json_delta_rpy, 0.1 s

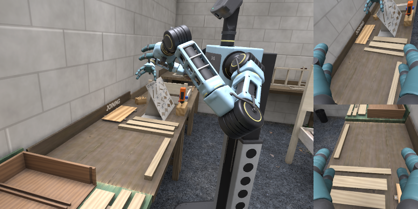R 399 -421 1127, 27 84 -48, 95 -31 0, 110, tips 19 -63 131, 19 63 131, -19 63 131, -19 -63 131. L 392 102 1291, 16 -90 -40, -95 -2 -32, 112, tips 19 66 131, 19 -66 131, -19 -66 131, -19 66 131. Base. Camera 499 959 1376, -12 -94 -31, -99 12 4

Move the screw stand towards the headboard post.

{"right": {"grip": 0.99}, "base": {"forward": -2.8, "left": -28.8, "turn_left": 0.3}}
